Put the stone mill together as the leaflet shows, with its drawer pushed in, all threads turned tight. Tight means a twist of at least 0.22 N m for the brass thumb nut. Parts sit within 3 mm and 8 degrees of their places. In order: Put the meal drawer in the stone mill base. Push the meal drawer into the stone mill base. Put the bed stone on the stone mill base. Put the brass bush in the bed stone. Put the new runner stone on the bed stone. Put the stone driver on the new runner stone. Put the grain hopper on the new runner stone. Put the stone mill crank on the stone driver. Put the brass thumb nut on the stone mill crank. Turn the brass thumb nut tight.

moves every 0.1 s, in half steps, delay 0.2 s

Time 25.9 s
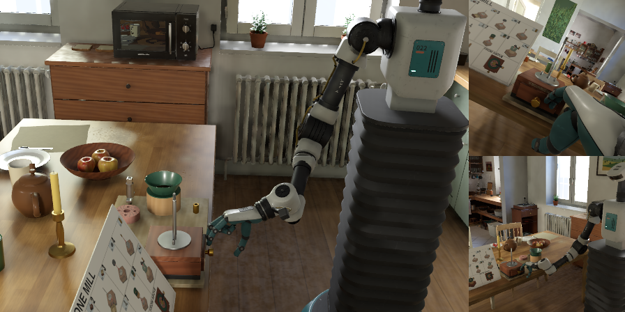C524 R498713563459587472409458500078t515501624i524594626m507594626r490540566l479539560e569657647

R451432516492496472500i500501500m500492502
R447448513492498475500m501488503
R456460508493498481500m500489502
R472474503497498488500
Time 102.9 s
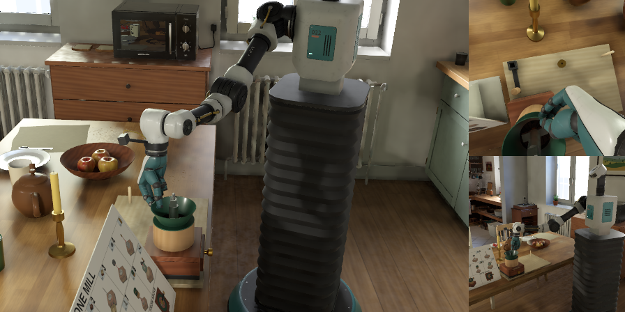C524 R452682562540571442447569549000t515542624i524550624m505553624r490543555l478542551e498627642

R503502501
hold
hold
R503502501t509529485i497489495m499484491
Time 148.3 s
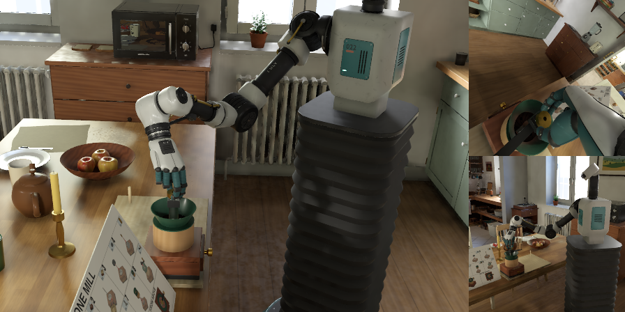C524 R463667555499600499546499411029t514525625i524568625m506569626r490540566l479539560e506636627

R503496501502590499500t501509498i499494499m500494498r500500497
R504496502500608500500t501509498r500500497l501501497
R504496502498608501500t501511498i499493499
R503496501498610501500t502512497i499492498m500493498r500500497l500500498
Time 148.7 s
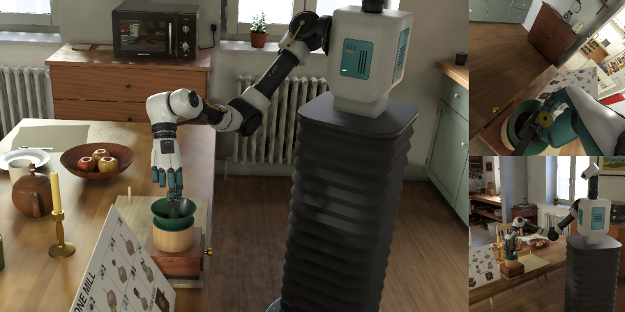C524 R463667555500600500510500401026t515526624i524567625m506567625r490540563l479539557e511643632

R503498501501610502500t502513497r500501497l500500498
R501498502503608501500l500500498
R501496502502608499500r500501498l500501498
R501496502503610501500r500501498l500501498
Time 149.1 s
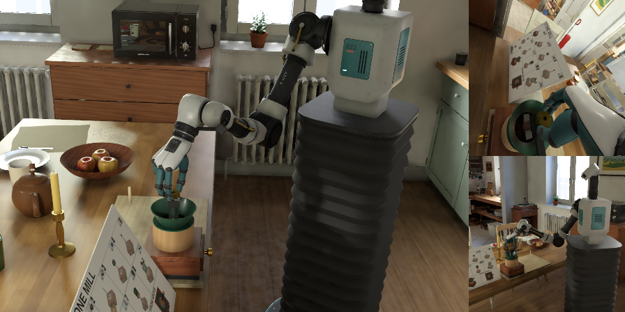C524 R463667555500600499434499425026t515526624i524567625m506567625r490540559l479539554e528651627

R501498502503610501500t500508498i499494498m500496498
R503496501501608502500t500509498i499494499r500501499l500501499
R503496501501608502500t500512497m500496498r500501499
R501496502500606500500t500510498i499495499m500496499l500501499
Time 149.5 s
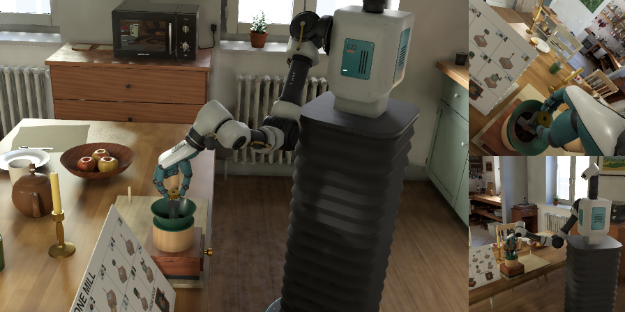C524 R463667555501600499400501497026t516526624i524567625m506566625r490541557l478541552e537646613

R502496503500602500500t501513497i499494499m500495499r499501499
R502496503500588500500t502514496i499493498
R501496502500574500500i499494498
R501496502499568498500m499495498
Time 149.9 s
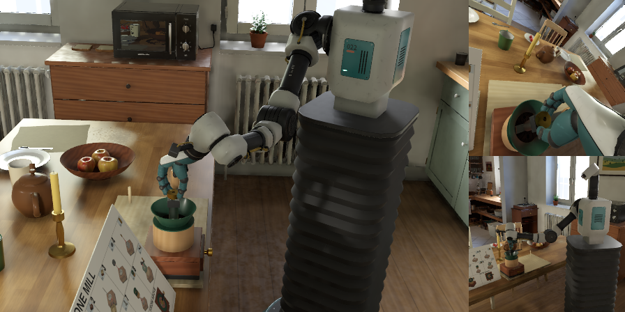C524 R463667554500600499429500570026t515525624i524566625m507566625r490542556l478542551e531632599

R502496503499546498500
hold
hold
R502496503498496501500t502513497i499495499m500496499
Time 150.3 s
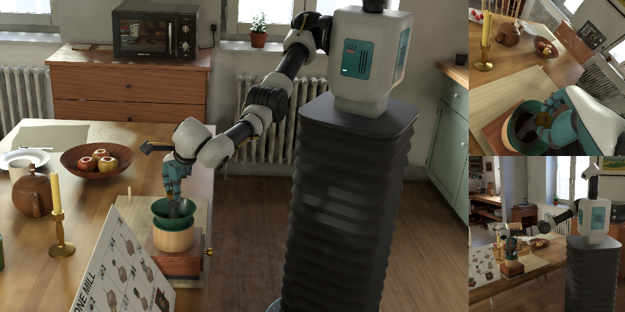C524 R463667554499600500468500595026t514525624i524566625m506566625r489543556l478542551e523616591

R502496503500486500500t501505499i500498499m500498499
R503496501499460498500t500499500i500501500m500501500
R503496501497436499500t499497500i500503500m500503500
R504498502498424501500t499496500i500505500m500505500
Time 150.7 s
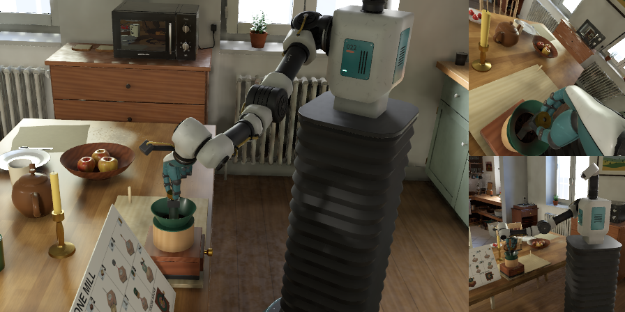C524 R463667555499600500466500594026t515524624i524566625m506565625r489543556l478542551e524617592

R503498501501408502500t500495500i500507500m500508500r500499504l500499503
R504498500501396502500
R503498501501390502500t500499500r500498507l501498506
R503498501498390501500m501501500l501499503
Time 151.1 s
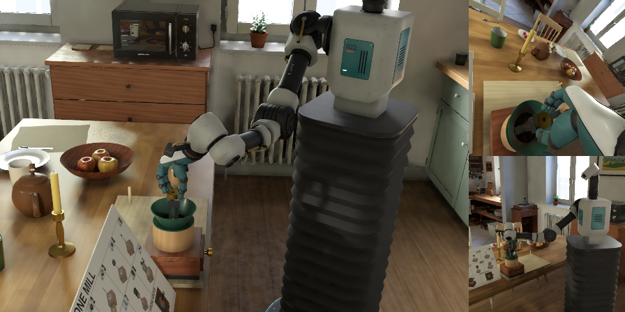C524 R462667555500600499421501561036t514520624i524571625m506571625r490542556l478542551e532634601

R503498501498390501500t500501500r500500504l500500503
R503496501501392502500r500500502l500500502
R503496501501390502500r500500502
R502498499498390501500
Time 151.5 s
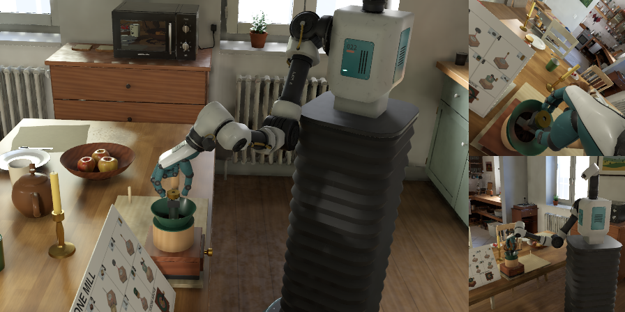C524 R463667555500600499401500483040t515519624i524574625m506575625r490540563l478540556e536647615

R503498501499390498500r500500502l501500501
R503496501499390498500
R504496500499390498500
R504496500499390498500l500499501
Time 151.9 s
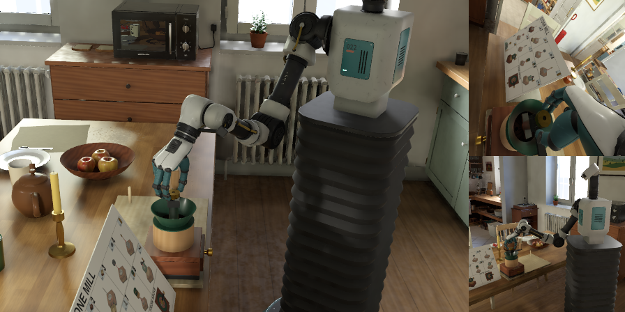C524 R463667555499600500445500416040t515519624i524574625m507575625r490540565l478540558e525650629

R502494499499392498500
R502494499499400498500
R503494501499440498500
hold
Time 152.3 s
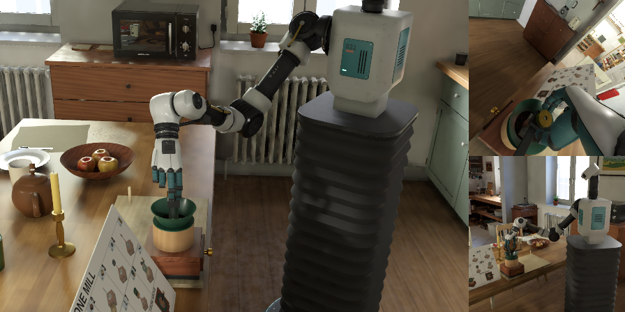C524 R463667555498600500525500403040t515519624i524574625m507575625r490540566l478539560e509641630

hold
hold
R503496501502502499500t500507500i500494500m500493500
R504498500502504499500t500502500i499500500m500499500
